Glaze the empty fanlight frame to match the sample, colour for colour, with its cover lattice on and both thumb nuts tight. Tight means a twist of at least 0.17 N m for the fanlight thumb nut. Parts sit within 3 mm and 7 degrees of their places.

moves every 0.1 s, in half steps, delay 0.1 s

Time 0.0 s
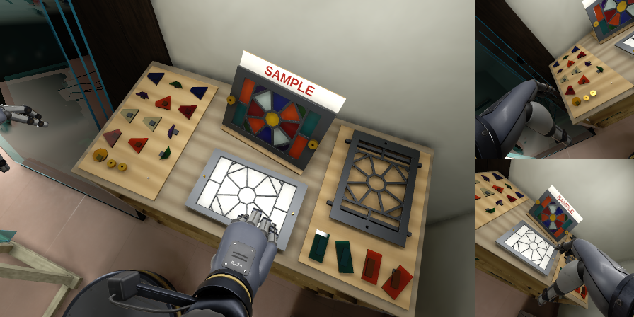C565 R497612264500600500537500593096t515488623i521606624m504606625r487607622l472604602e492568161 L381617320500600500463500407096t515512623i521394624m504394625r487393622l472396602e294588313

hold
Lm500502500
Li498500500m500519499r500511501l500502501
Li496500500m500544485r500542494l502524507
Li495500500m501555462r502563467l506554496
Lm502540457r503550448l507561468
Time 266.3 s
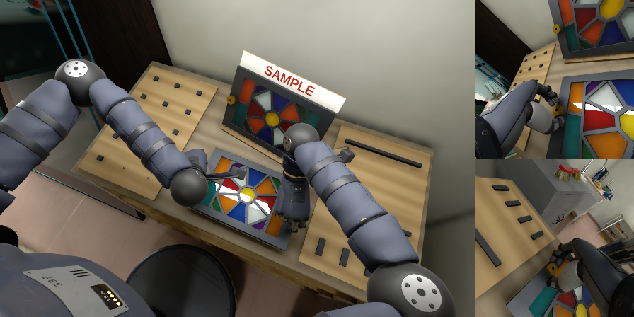C565 R532663293500600500495500400030t515524624i524569625m506569625r490540566l478539559e552593248 L472663320500600500521500402030t515476625i524431625m507430625r490459566l478461560e418599345

R500500500500504500500 L500500500500504500500e490528501
R499500498500510500500t500505500i500496500m500495500 L500500500500510500500t500495500i500505500m500505500e490518501
R499500498500518500500t500504500i500496500m500495500 L500500500500518500500t500500499i500505500m500505500
R500500500500532500500t500499500i500496500m500495500 L500500500500532500500i500505500m500505500
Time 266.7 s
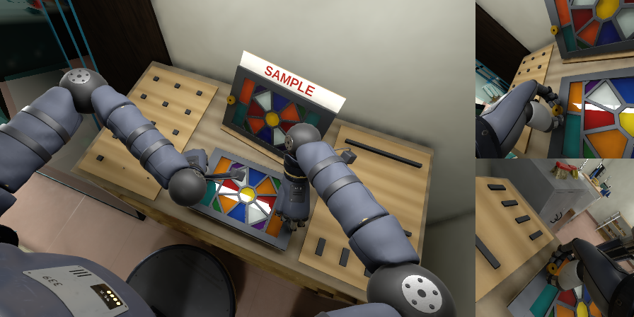C565 R532663292500600500490500401021t515529625i524565625m506564625r490540566l478539559e552593247 L472663320500600500516500401021t515472625i524436625m507436625r490459566l478461560e416605345

R500500500500564500500i500496500m500499500 L500500500500562500500i500503500m500503500
R500500500500592500500t501505499i500499500m500497499e517510464 L500500500499592498500t500491499i499503499m500502499r500500499l501499499e433458526
R500500500500602500500t502513497i499496498m500495497r500500498l501501498 L499500498499604498500t501484496i499506497m499504497r500500497l501500497
R498500501500604500500t502519494i498492497m499491496r500500497e523506437 L499498498499606498500t502480494i499508497m499507496l501500497e406456521
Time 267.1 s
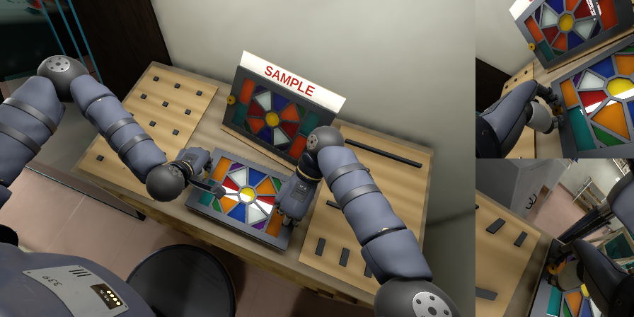C565 R532664293500600500441500419019t514529624i524563626m506563626r490540566l478539559e555595243 L472664320500600500464500407018t515471624i524438626m506438626r490459566l479461559e407600349

R499500498501606502500t503519494i498491497m499491496r500500497l501500497 L499498498500606500500r500500497l501500497
R499498498501606502500r500500497l500500498e525498414 L499498498500606500500t501483495i498509497m500508497r500500497l501500497e407464510
R498498499500604500500r500500497l500500498 L500498500498604499500e423454501
R498498499502598499500r500500497l500500498 L499498498498598499500r500500497l500500498
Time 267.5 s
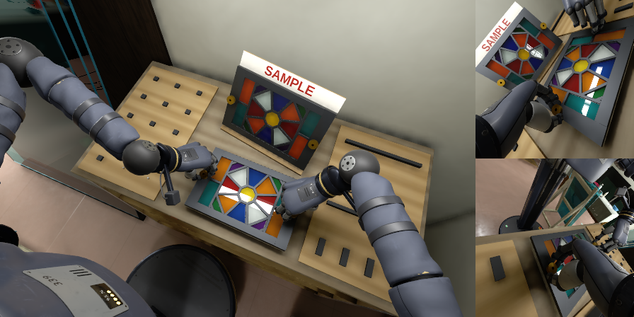C565 R532664293500600499401500484016t514531624i523562625m506561625r490540562l479540556e560596228 L472664320499600500409499460015t516469624i524438625m505438625r490460561l479461555e387591352

R498498499502576501500r500500497l501501498 L499498498499576498500
R498498499502552501500 L501498498498552499500t500484495r500499497l500499498
R498498501502542499500r500501497l500501498 L499498498498542499500e517450493
R498498501502540499500 L499498498499542498500
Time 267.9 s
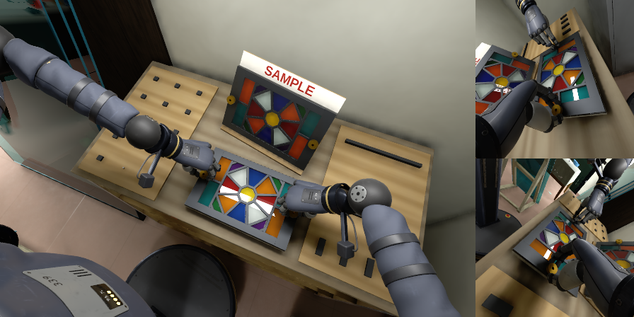C565 R532664293500600500406500535016t512530624i523561625m506561625r490540559l479540554e562595213 L472664320499600500401499510015t515469624i524439625m505438625r490459558l479460553e382581351

R498498499500540500500 L500498500500540500500r500499498l500499499e522460491
R498498499500542500500t507519494i499493498r500501499l500501498e501490468 L500498500500540500500e502508501
R498498501500542500500 L502498499500542500500e486552510
R496498501502544499500 L500498500499544498500t501483495r499499499l500499499e478572511
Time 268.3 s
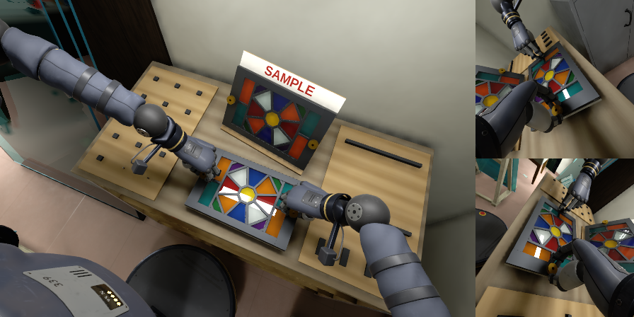C565 R532664292500600500422500562016t510531624i524561625m506562625r490541557l478541551e562594206 L472664320499600500408499539016t515469624i524439625m506439625r490458557l478459552e385575350

R496498501502544499500t509519494r499501499e500484473 L500498500499546498500e483578507
R498498501500546500500 L499498498500548500500e495574506
R500500500500552500500 L499498498500552500500
R500500500500558500500 L500498500498558501500
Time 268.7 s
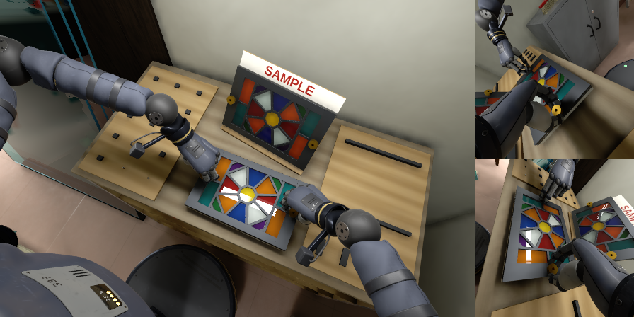C565 R532664292500600500447500585015t511531624i524560625m506561625r490542556l478542551e562590200 L472664320500600500427500568016t515470624i524439625m506439625r489458556l478458551e382590352

R498500501500562500500e499508482 L499498498500562500500
R499500502499564498500t509519494r500501500e498526486 L499498498500566500500e525514499
R501500502499568498500 L500498500500570500500
R498498501499572498500t512519494e498544501 L500498500501572502500e538510495
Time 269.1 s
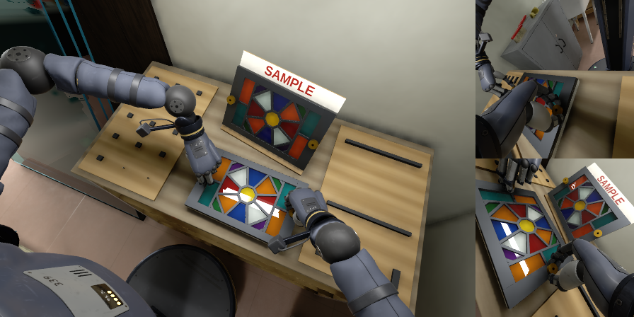C565 R532664292500600499490501599015t510531624i524560625m506561625r490543556l478542551e561592196 L472664320501600500465500594016t516469624i524439625m506439625r489458556l478458551e389596352

R498498501499580498500e499552519 L499498498501578502500
R496498501502592499500 L499498498501592502500
R497498503502578499500t515518495i497491497 L500498500501578502500t499482494r500499500
R495498504501540498500 L500498500501538502500
